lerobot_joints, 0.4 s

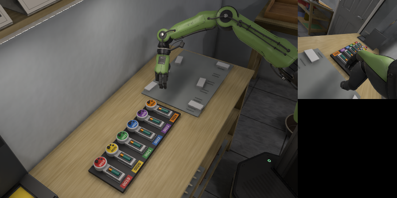R joints -43 121 61 67 83, 492 -498 100, -1 6 -100, 61 79 4, 45, tips 15 17 124, 24 77 126, 6 77 126, -10 40 66. Torso joints 499. Base. Camera 880 377 918, -23 -68 -70, -93 37 -5
{"j1.pos": -43.3, "j2.pos": 121.2, "j3.pos": 60.8, "j4.pos": 66.7, "j5.pos": 82.7, "grip.pos": 47, "thumb_x.pos": 15.0, "thumb_y.pos": 16.7, "thumb_z.pos": 124.4, "index_x.pos": 23.6, "index_y.pos": 77.0, "index_z.pos": 126.0, "middle_x.pos": 6.5, "middle_y.pos": 77.2, "middle_z.pos": 125.8, "ring_x.pos": -9.9, "ring_y.pos": 40.3, "ring_z.pos": 66.2, "t1.pos": 498.8, "forward.pos": 0.0, "left.pos": 0.0, "turn_left.pos": 0.0}

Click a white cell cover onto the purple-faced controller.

{"j1.pos": -43.2, "j2.pos": 121.1, "j3.pos": 60.7, "j4.pos": 66.9, "j5.pos": 82.6, "grip.pos": 47, "thumb_x.pos": 15.1, "thumb_y.pos": 16.6, "thumb_z.pos": 124.4, "index_x.pos": 23.6, "index_y.pos": 77.1, "index_z.pos": 125.9, "middle_x.pos": 6.5, "middle_y.pos": 77.3, "middle_z.pos": 125.8, "ring_x.pos": -9.9, "ring_y.pos": 40.4, "ring_z.pos": 66.2, "t1.pos": 498.8, "forward.pos": -71.6, "left.pos": 3.4, "turn_left.pos": -5.8}
